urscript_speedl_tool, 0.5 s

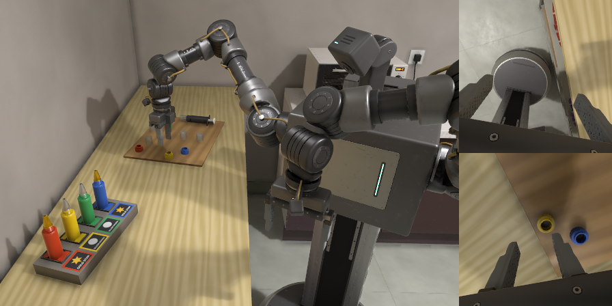R -242 640 1234, 0 100 0, 40 0 92, 45. L 147 528 586, 0 100 0, -87 0 50, 110. Base. Camera 742, 1 49 87, 100 -1 0

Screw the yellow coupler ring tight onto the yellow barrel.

speedl(in_tool([0.002, 0.031, 0.076, 0.00, 0.00, 0.00]), a=5) # right
rq_move(152) # right
speedl(in_tool([0.000, 0.000, 0.000, 0.00, 0.00, 0.00]), a=5) # left
rq_move(0) # left
set_base([0.000, 0.000, 0.000])
